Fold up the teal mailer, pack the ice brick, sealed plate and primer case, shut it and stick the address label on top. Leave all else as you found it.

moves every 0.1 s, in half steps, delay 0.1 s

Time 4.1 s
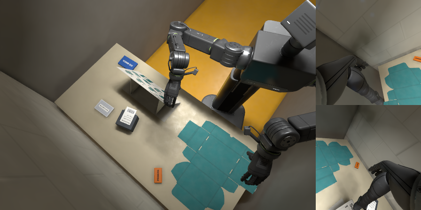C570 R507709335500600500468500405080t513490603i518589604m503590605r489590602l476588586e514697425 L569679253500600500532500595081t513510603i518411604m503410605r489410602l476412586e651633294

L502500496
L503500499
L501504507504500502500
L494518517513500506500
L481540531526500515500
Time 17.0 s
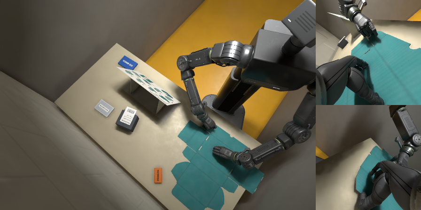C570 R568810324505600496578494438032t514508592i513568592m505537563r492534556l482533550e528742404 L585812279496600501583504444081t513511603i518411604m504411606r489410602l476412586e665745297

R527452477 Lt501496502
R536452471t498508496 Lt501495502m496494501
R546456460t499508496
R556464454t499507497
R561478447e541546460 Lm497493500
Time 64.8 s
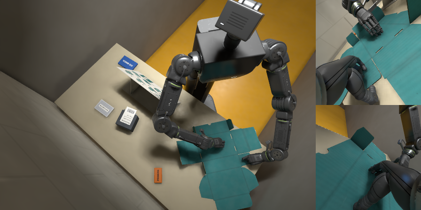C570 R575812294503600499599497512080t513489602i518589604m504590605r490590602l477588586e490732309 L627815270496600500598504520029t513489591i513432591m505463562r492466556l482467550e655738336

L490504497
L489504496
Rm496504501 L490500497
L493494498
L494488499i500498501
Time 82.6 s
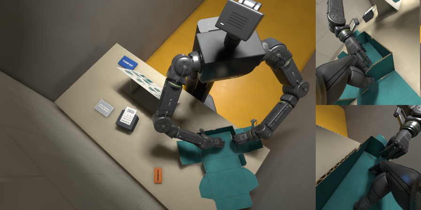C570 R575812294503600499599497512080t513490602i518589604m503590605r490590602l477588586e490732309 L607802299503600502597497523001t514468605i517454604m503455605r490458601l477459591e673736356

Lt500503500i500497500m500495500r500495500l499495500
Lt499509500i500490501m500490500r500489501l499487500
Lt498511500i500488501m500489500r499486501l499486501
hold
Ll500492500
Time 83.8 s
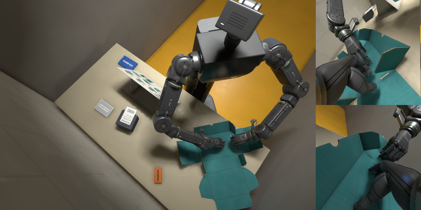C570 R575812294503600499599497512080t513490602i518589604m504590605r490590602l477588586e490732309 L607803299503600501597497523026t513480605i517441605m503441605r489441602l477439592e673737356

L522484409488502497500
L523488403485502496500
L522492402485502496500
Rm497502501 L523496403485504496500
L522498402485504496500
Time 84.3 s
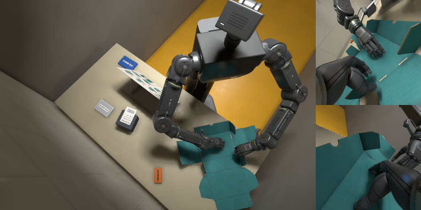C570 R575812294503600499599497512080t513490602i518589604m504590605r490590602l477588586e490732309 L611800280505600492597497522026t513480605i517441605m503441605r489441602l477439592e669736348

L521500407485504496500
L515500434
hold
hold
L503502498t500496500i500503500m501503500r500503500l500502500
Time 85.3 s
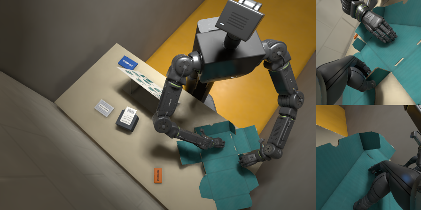C570 R575812294503600499599497512080t513490602i518589604m504590605r490590602l477588586e490732309 L614800265507599484598497520014t513473605i517448606m503447605r489447602l477445592e662735339

Lt500495500i500506500m500506500r500506500l500506500
Rt502503501 Lt500495500i500506500m500506500r500506500l500506500
Lt500495500i500506500m500506500r500506500l500506500
Rm497501501 Lt500495500m500505500l500505499
Lt500495498i500503499m500501499r500505499l500506499
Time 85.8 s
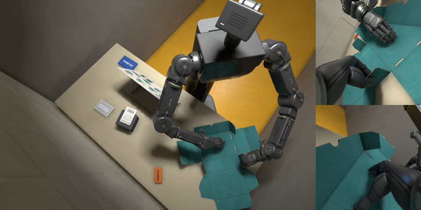C570 R575812294503600499599497512080t513490602i518589604m504590605r490590602l477588586e490732309 L614800265507599484598497520001t513469605i517455606m503455606r489456603l477454592e662735339

Lt501489495i500505497m500501498r501502499
Rm497502502 L501500502t501484493i500506497m500502498r501503499
L496492518494500499500
L491484539490500497500i499507498m500503499l500501500
L487482557486500498500i499507497
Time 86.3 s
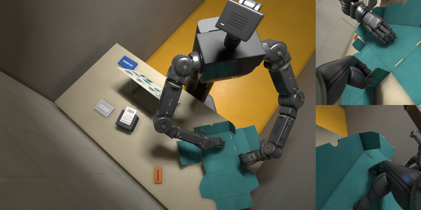C570 R575812294503600499599497512080t513490602i518589604m504590605r490590602l477588586e491732309 L614799266507598484598497520000t513467604i518456605m503455605r489456603l477459591e663735340

L486488565486500498500t503486495
L487498570486500498500
L487508570486500498500
L487520570486500498500t506485495e524504552
Rm496501502 L486530565487500500500
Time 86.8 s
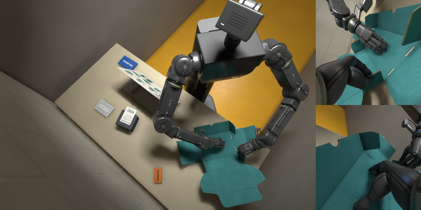C570 R575812294503600499599497512080t514490602i518589604m504590605r490590602l477588586e490732309 L611797279509595471598497521000t510468604i517457605m503456605r489456603l477460591e671736351

L488542561489500498500
L491546554489500498500t508484494i500504499m500501499l503502499
L492542536
L494532519t508484494
L498520507i499505498l500502499
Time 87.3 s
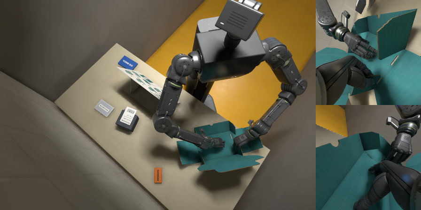C570 R575812294503600499599497512080t513490602i518589604m503590605r490590602l477588586e491732309 L608804289511592463598497520000t511468605i518457605m503456605r489457603l478458592e673738360

Lr500503498
Ll499501500
hold
hold
Rt503503500m497501501 Lt506483493i500507497l500502499
L503510498t507471485i499514494m501505498r501504498l500503499
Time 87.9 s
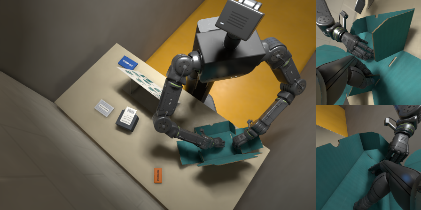C570 R575812294503600499599497512080t513490602i518589604m503590605r490590602l477588586e491732309 L608805290511592463598497520000t513467604i517456605m503456605r489457602l477458592e672739361

Rm498501501 L503514498t509460473i499521488m501509495r502506497
L503516500t509460471i497522487m501510495l500503499
L504516499t508459471m501509496l500503499
Lt508460472r500505498
L506514498t508461472i498523487l501503499
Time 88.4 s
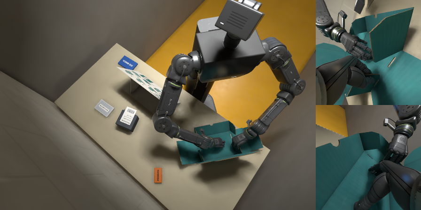C570 R575812294503600499599497512080t513491602i518589604m503590605r490590602l477588586e491732309 L607806290511592463598497520000t514466604i518456605m504457604r490457602l477459592e672739361

L508516497
Rt504503501m498500502 L508516497
hold
L508512494
hold
Rm499500502
hold
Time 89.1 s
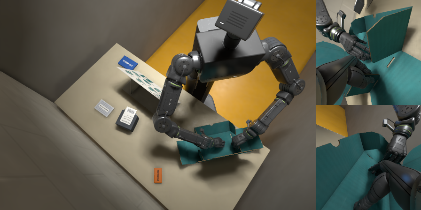C570 R575812294503600499599497512080t513491602i518589604m503590605r490590602l477588586e491732309 L607807290511592463598497520000t514465604i517456605m505457605r489458602l477459592e671740361

Lt507462473l501504498
L508514494
R498504501502500506500t501514503i500495501m500494501r500494500l500496502 L509516496
R496462501503498508500t500513502i500489501m500488500r500488500l500492504 L509518496
R489418498t500512502i500488501m501487500r500487500l500492504 L509518496
R480382497502496506500i500490500m501490500r500495500 L508518497t506462473m499511494l500501500
R457382502501496504500t500504500i500489500m500490500r500494500l500493503
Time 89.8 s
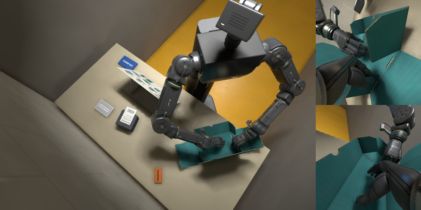C570 R574807294501600500599499513065t513502604i518579606m503580605r490580602l476581589e488730308 L607807290510592463598497520000t514465604i517456606m505457605r489458602l477460591e671740361

R429400505501496504500t500503500i500496500m500490500r500494500l500490502
R404418509501496504500t500508500i500493500m500488500r500489500l500486501
R388432511502496506500t500511500m500495500r500488500e403432534
R390460520502496503500t500511500i500490500m500495500r500488500l500491500e411442544 L507518500502498499500
R399500532502496503500t500509500i500495500m500495500r500495500 L507518500
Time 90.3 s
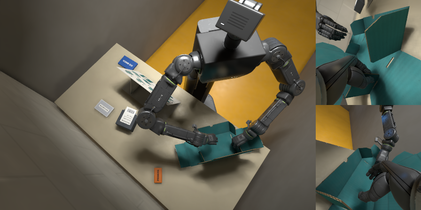C570 R557785296497600499599503516041t513513604i518567606m503566605r490566602l477565591e472716310 L607807290510592463598497520000t513465604i517456606m505457605r489458602l477460592e671740361

R423540535t500503500i500494500m500495500r500495500
R454566525t500503500i500496500m500495500
R481564512t500504499i500496499m500498499
R495542504t501515497i500491498m500496499
Rt500502500i500498500m500499500
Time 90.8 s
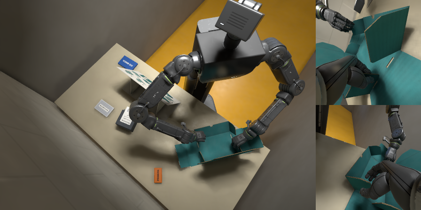C570 R544794301497600500598503517026t513520604i518559605m503560605r490559602l477561592e462714318 L607807290511592462598497521000t513465604i517456606m505457605r489458602l477460592e671740361

Rt501508498i500495499m500497499
Rt499493502i500504501m500500501
hold
Rm500501501
Rt500497500
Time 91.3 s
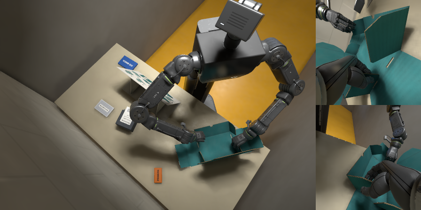C570 R544795301497600500598503517022t513523604i518557605m503558605r490559602l477561592e463715318 L607807290511592462598497521000t513465604i517456606m505457605r489458602l477460592e671740361

R504502499
R508502497
hold
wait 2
R502500493500498500500
R503500488500494500500t500503500i500497500m500497500r500498500l500497500
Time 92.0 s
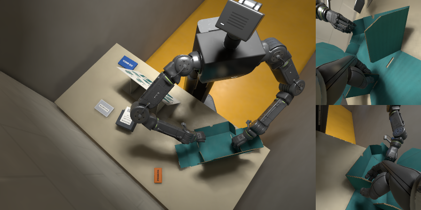C570 R544795301496600500598503517026t512520604i518559605m503559606r490559602l477561592e463715318 L607807290511592462598497521000t513465604i517456606m505457605r489458602l477460592e671740361

R505500486t500505500i500495500m500494500r500495500l500495500
Ri500495500
Rt500504500i500495500m500494500r500495500l500494500
Rt500504500i500495500m500494500r500495500l500494500
Rt500504500i500495500m500494500r500495500l500494500
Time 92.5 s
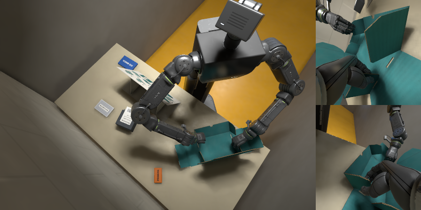C570 R545795299497600500598503520015t513525604i518553605m503553606r490554602l476555592e464715317 L607807290511592462598497521000t513465604i517456606m505457605r489458602l477460592e671740361

Rt500504500i500494500m500494500r500495500l500494500
Rt500504500i500494500m500494500r500495500l501494500
Rt500504500i500494500m500495499r500495500l501494500
Rt500504500i500495499r500495500
Rt500502499i500498499r500493500l500496499
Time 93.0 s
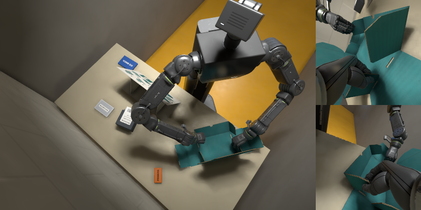C570 R545795299497600500598503520002t513530605i518545606m503544606r490546602l477546592e464715317 L607807290511592462598497521000t513465604i517456606m505457605r489458602l477460592e671740361

Rt501507498i500497499m500497499r500493500l500495499
Rt501512495i499495497m500496498
Rt501514494i499494497r500497499
Rt501515495i499495498m501496499r501497498
R503504498r501496498
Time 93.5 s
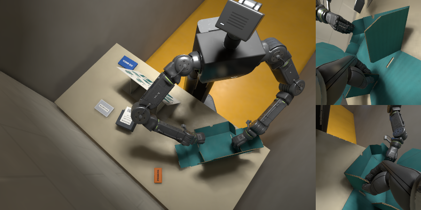C570 R545795299497600500598503520000t513530604i517542604m503542605r489541603l477540591e464715317 L607807290511592462598497521000t513465604i517456606m505457605r489458602l477460592e671740361

R507506492
R513510478r501497498
R517516460m500497498r501496498
R521524447
R518532444
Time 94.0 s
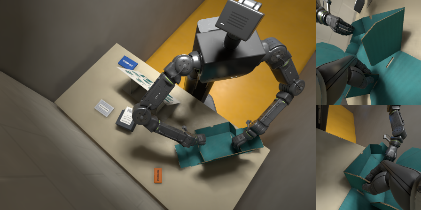C570 R546796296497600500598503520000t513531604i517542605m504542606r489541603l477540591e466716315 L607807290511592462598497521000t513465604i517456606m505457605r489458602l477460592e671740361

R518540447
R514542452m500495498r500499499
R509532466
hold
hold
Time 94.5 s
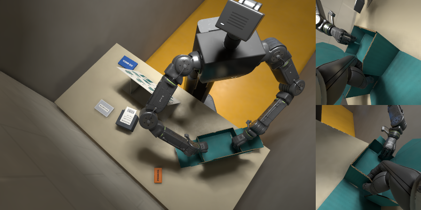C570 R549802286497600501598503520000t512532604i517543605m503544606r490538601l477540591e474721311 L607807290511592462598497521000t513465604i517456606m505457605r489458602l477460592e671740361

hold
hold
R502502499 L504518502490500493500t505467479i499521489m499509495
L504516502476500488500t503473486i499517492m499507497r501503499
Ri500495498m501493496 L504516505465500483500t503477489i499514493m500505497r501502499
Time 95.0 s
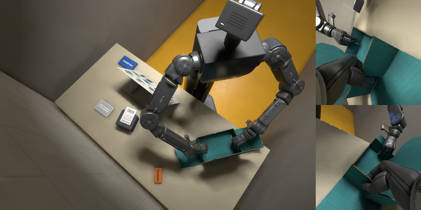C570 R549803285497600501598503520000t513532604i517543605m503544607r489539601l477540591e475722311 L607808290512591459598496521000t513465604i517456606m503457604r489458602l477460592e671740361

L502514503461500481500t503480492i500512495m501504498
L502512503460500480500t502482492i498511495r501502499
L501510502462500479500t501483493i496509496m500503499r500501500
L501508502459500478500t501484494m500502499
R500502500 L501506502462500479500t502486495i499509497
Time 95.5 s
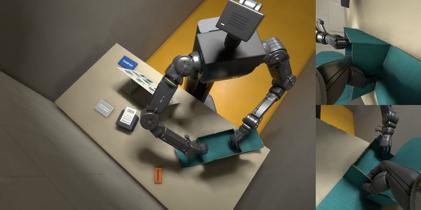C570 R550803285497600501598503520000t513532604i517543605m504543606r489539601l477540591e475722311 L608808290523574437597489522000t512466604i518455606m504456605r489458602l477460591e667747373

L501504504472500486500l500499500
Lt502486495i499508497l500499500
L502508503492500496500
Lt502486495
hold
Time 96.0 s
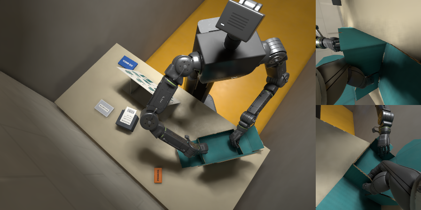C570 R549803285497600501598503520000t513532604i517543605m504543606r489539601l477540591e475722311 L608807289527563428596486524000t513467605i518455606m504456605r489458602l477460591e662751380

Lt502487495m500502499
Ri500496499 Lt503476489i498513495m500505498r501502499
L502512503t506464478i497520490m500509496r501504498l500501500
Lt507460472i497524487m501510494r501505498
Lt507460472i498525486m501511494l501501500
Lm501511493r501505498l501501500
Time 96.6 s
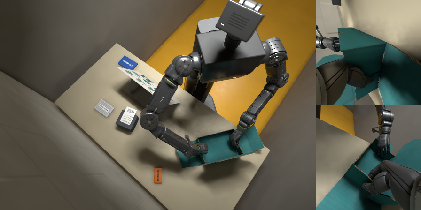C570 R549803285497600500598503520000t513532604i517543606m504544606r489539601l477540591e475722311 L608807289528564428596485524000t513466604i518455606m504457605r490459602l477460591e662751380

L504512505m498511494
hold
hold
Rt501509497i500496499m500494497
Rt500503499i500499500m500498499
Rt500499500i500501500m500501500
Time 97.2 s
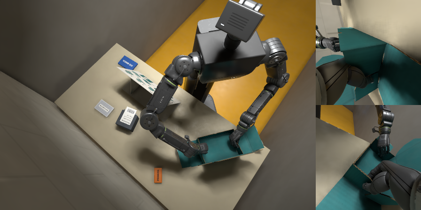C570 R549803285497600500598503520000t513532604i518543606m504544606r489539601l477540591e475722311 L607807289528564428596485524000t513465604i517455606m501458605r490459602l477461592e662751379

Rt500499500i500502500m500501500r500502500l500502500
Rt500498500i500505501m500502500r500503500l500503500
Rt500498500i500505500m500503500r500504500l499503500
Rt500495500i500510500m500507500r500508500l500507500
Rt500489500i500515499m500512499r500513501l499514501
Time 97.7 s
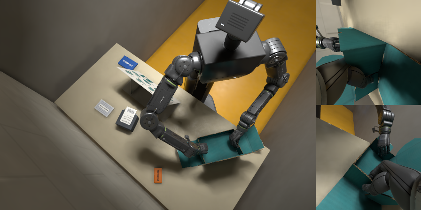C570 R549804285497600500598503520003t512529604i517544606m504546606r489541601l477542591e475722311 L607807289528564428596485524000t513465604i517455606m501458605r490459602l478461592e662751379

Rt500492500i500513500l500513501
Rt500496500i500508499r500510501l501508500
Ri500502500r500506500l501507500
Rr500504500
R500502500
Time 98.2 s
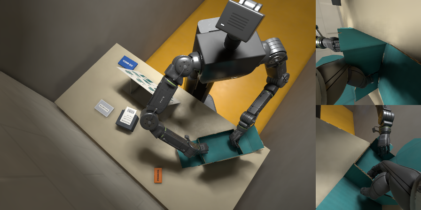C570 R549804285497600500598503520024t512521605i517558605m504558605r489556602l477556592e475722311 L607807289528564428596485524000t513465604i517455606m501458605r490459602l478461592e662751379

R493518490
R486534478
R490538463
R507530455e541518485
R533518471e544514479
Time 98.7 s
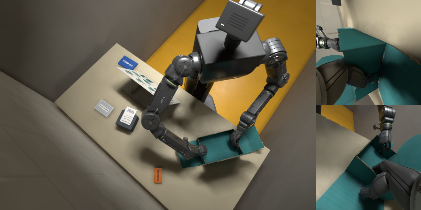C570 R548808282497600501598503520024t512521605i517558606m504558605r489558602l477560592e477724311 L607807289528564428596485524000t513465604i517455606m501458605r490459602l478461592e662751379

R551504495e540506477
R533482508
R502452509
R481416504
R481392504499502498500t500498500i500502500m500502500r500502500l500502500
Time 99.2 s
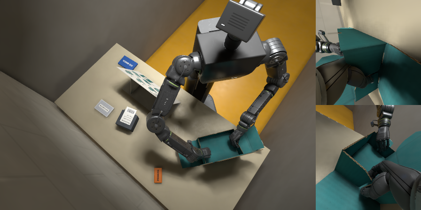C570 R553807279496600500598503520024t512521605i517558606m504558605r489558602l477560592e481724308 L608807289527564428596485524000t513465604i517455606m501458605r490460602l478461591e662751380

R482400503498512494500
R477422502494524489500r500502500
R471448504491534484500t500497500i500503500m500503500r500503500l500503500
R466464505488538481500i500502500m500502500r500502500l500502500
R464472505487542480500t500495500i500504500m500504500r500505500l500504500
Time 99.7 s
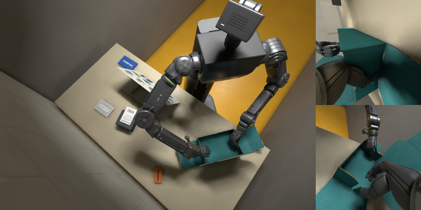C570 R549790279500600498599500512028t512519605i517560606m504560605r489560602l477562592e468715312 L607807289528564428596485524000t513465604i517455606m501458605r490460602l478461591e662751380

R461476504487542480500t500498500i500501500m500501500r500502500l500502500
R462478506487544480500t500495500i500505500m500505500r500505500l500505500
R462478506487544480500t500498500i500502500m500502500r500501500l500502500
R462478506487542480500t501494500i500506500m500506500r500505500l500505500
R462480506486542481500t501498500i500501500m500501500r500501500l500501500
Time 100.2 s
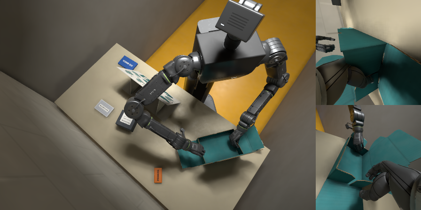C570 R540784279513598485596484478039t512514605i517565606m504565605r489566602l477568592e456711324 L607807289528564428596485524000t513465604i517455606m501458605r490460602l478461591e662751379

R465482506486542481500t500494500i500505500m500506500r500506500l500505500
R464486505486542478500t500498500i500502500m500502500r500502500l500502500
R461488501487542480500t500494500i500506500m500506500r500506500l500506499
R454492499490538480500t500496500
R446496495502524479500
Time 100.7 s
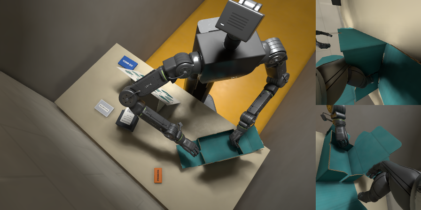C570 R532780279521593471582467453049t513508605i517570606m504570606r489570602l477573592e449715341 L607807289528564428596485524000t513465604i517455606m501458605r490460602l478461591e662751379

R438500491514506475500
R431504481522496473500
R423508477525492474500e492426446
R419514478528490474500e501452457 L504514502
R421524484531486472500
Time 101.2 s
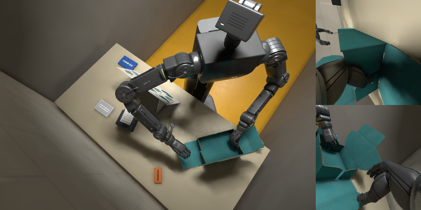C570 R520780277536590477571457444055t513505605i517573606m504574605r489574602l477576591e446706341 L607807289528564428596485524000t513465604i517455606m501458605r490460602l478461591e662751379

R426534488530488473500 L505512504
R437550492518498484500
R452564499502510499500
R468582507487520512500
R487590512477528522500
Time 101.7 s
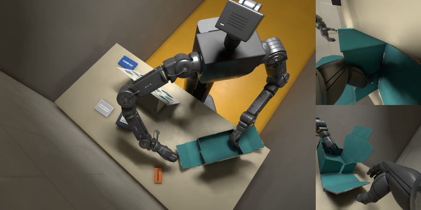C570 R505788274550586493567456441055t513505605i517573606m504574605r489574602l477576591e449708337 L607808289528564429596485524000t513465604i517455606m501458605r490460602l478461591e662751379

R516586515473532528500
R535570517475530526500
R532544513484520519500
hold
hold
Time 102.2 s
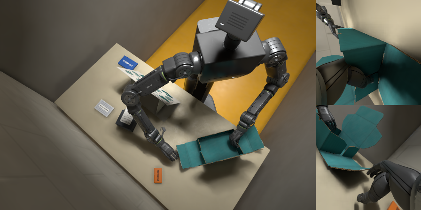C570 R506805276533589470562455435055t513505605i517573606m504574605r489574602l477576591e451720344 L607807289528564429596485524000t513465604i517455606m501458605r490460602l478461591e662751379

hold
hold
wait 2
R502498503
R504496505
hold
